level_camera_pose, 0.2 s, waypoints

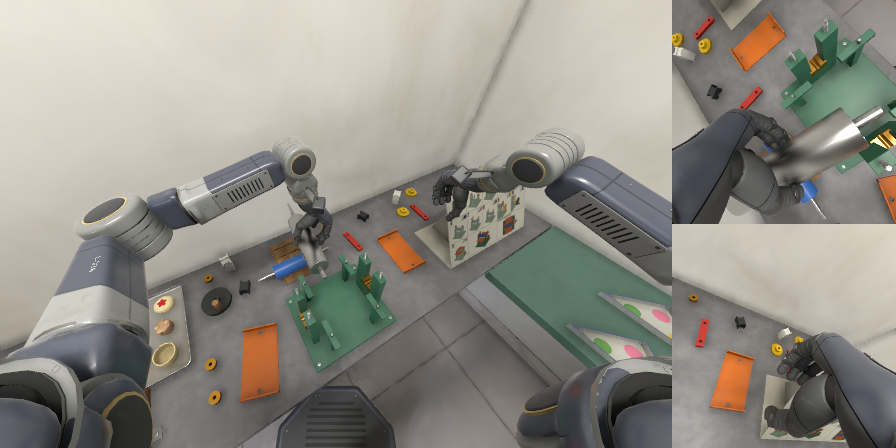R 268 389 398, 0 100 0, -18 0 98, 41, tips 15 19 124, 21 74 125, 4 75 125, -12 75 122, -27 77 109. L -77 473 362, -44 86 -25, -77 -50 -38, 43, tips 15 -17 124, 24 -75 126, 7 -75 126, -10 -43 56, -22 -42 51. Base. Head 0 48. Camera 1529, 0 75 67, 100 0 0
R567597350500600500482500598041t500500500i500500500m500500500r500500500l500500500 L481618341456586475423450462043t500500500i500500500m500500500r500500500l500500500 B500500500 E500500

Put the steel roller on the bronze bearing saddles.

R567597350500600500483500598041t501499500i500501500m500501500 L485617336455588482413453488028t504461488i498521495m499522492r500500499l501501501
